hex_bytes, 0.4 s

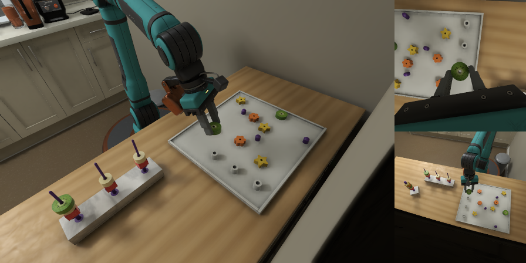R 18 393 427, 31 94 -16, -46 0 -89, 39. Camera 540, -4 70 72, 100 6 0

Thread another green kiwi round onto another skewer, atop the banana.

5ADB705CE79E7FD90FAA5
